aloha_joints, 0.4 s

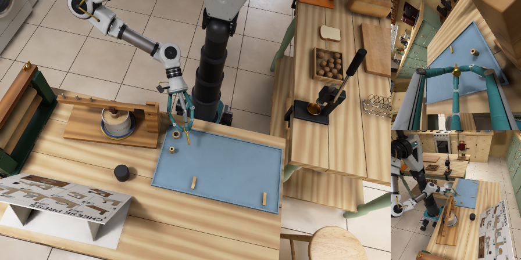R joints 31 53 -100 125 -35 -51 -93, 408 -19 101, 68 45 -57, -48 -31 -82, 15, tips 0 -12 198, 13 8 199, -13 8 199. Torso joints 514. Base. Camera 934 81 1079, -48 -6 -88, -26 96 8
[0.549, 0.918, -1.749, 2.178, -0.617, -0.890, -1.624, 0.09, 0.000, -0.012, 0.198, 0.013, 0.008, 0.199, -0.013, 0.008, 0.199, 0.514, 0.000, 0.000, 0.000]

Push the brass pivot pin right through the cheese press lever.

[0.265, 1.060, -1.715, 1.986, -1.501, -0.974, -0.972, 0.16, 0.000, 0.009, 0.190, -0.023, -0.010, 0.180, 0.023, -0.011, 0.180, 0.514, 0.000, 0.000, 0.000]
